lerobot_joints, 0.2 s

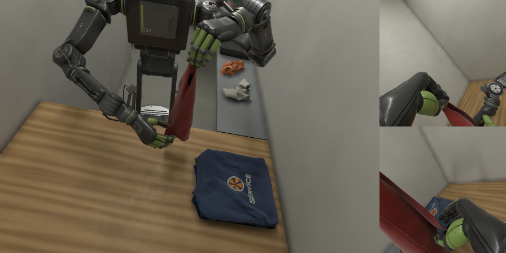R joints 64 23 -68 74 105 -31 30, 583 75 234, -26 87 -43, 96 28 0, 30, tips 15 24 124, 21 69 126, 4 69 125, -13 70 121, -27 72 109. L joints 84 44 -42 98 91 -62 0, 535 108 515, 36 -45 -82, -49 66 -57, 0, tips 12 -42 123, 21 -47 125, 2 -49 125, -13 -47 122, -28 -49 109. Torso joints 445. Base. Camera 999 29 827, -60 16 -79, 4 98 17
{"right_j1.pos": 63.9, "right_j2.pos": 22.9, "right_j3.pos": -68.1, "right_j4.pos": 73.6, "right_j5.pos": 105.1, "right_j6.pos": -31.1, "right_j7.pos": 29.9, "right_grip.pos": 31, "right_thumb_x.pos": 14.9, "right_thumb_y.pos": 24.2, "right_thumb_z.pos": 124.4, "right_index_x.pos": 20.9, "right_index_y.pos": 68.9, "right_index_z.pos": 125.7, "right_middle_x.pos": 4.0, "right_middle_y.pos": 68.8, "right_middle_z.pos": 124.9, "right_ring_x.pos": -12.7, "right_ring_y.pos": 69.8, "right_ring_z.pos": 121.4, "right_little_x.pos": -27.5, "right_little_y.pos": 71.8, "right_little_z.pos": 109.2, "left_j1.pos": 84.2, "left_j2.pos": 43.6, "left_j3.pos": -42.2, "left_j4.pos": 97.9, "left_j5.pos": 90.6, "left_j6.pos": -62.0, "left_j7.pos": 0.0, "left_grip.pos": 0, "left_thumb_x.pos": 11.9, "left_thumb_y.pos": -42.3, "left_thumb_z.pos": 123.4, "left_index_x.pos": 20.7, "left_index_y.pos": -47.4, "left_index_z.pos": 124.7, "left_middle_x.pos": 2.5, "left_middle_y.pos": -49.2, "left_middle_z.pos": 125.2, "left_ring_x.pos": -12.5, "left_ring_y.pos": -47.3, "left_ring_z.pos": 121.7, "left_little_x.pos": -27.7, "left_little_y.pos": -49.1, "left_little_z.pos": 109.2, "t1.pos": 445.2, "forward.pos": 0.0, "left.pos": 0.0, "turn_left.pos": 0.0}

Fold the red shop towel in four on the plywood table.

{"right_j1.pos": 63.8, "right_j2.pos": 23.0, "right_j3.pos": -68.0, "right_j4.pos": 73.7, "right_j5.pos": 105.1, "right_j6.pos": -31.1, "right_j7.pos": 29.9, "right_grip.pos": 21, "right_thumb_x.pos": 14.9, "right_thumb_y.pos": 29.2, "right_thumb_z.pos": 124.4, "right_index_x.pos": 20.9, "right_index_y.pos": 62.9, "right_index_z.pos": 125.7, "right_middle_x.pos": 4.0, "right_middle_y.pos": 64.8, "right_middle_z.pos": 125.9, "right_ring_x.pos": -12.7, "right_ring_y.pos": 64.8, "right_ring_z.pos": 121.3, "right_little_x.pos": -27.5, "right_little_y.pos": 66.8, "right_little_z.pos": 109.2, "left_j1.pos": 84.2, "left_j2.pos": 43.6, "left_j3.pos": -42.2, "left_j4.pos": 97.9, "left_j5.pos": 90.6, "left_j6.pos": -62.0, "left_j7.pos": -0.1, "left_grip.pos": 0, "left_thumb_x.pos": 19.6, "left_thumb_y.pos": -74.3, "left_thumb_z.pos": 105.8, "left_index_x.pos": 19.0, "left_index_y.pos": -29.6, "left_index_z.pos": 115.7, "left_middle_x.pos": 4.7, "left_middle_y.pos": -40.0, "left_middle_z.pos": 120.2, "left_ring_x.pos": -12.5, "left_ring_y.pos": -48.0, "left_ring_z.pos": 121.7, "left_little_x.pos": -27.6, "left_little_y.pos": -49.4, "left_little_z.pos": 109.2, "t1.pos": 445.2, "forward.pos": 0.0, "left.pos": 0.0, "turn_left.pos": 0.0}
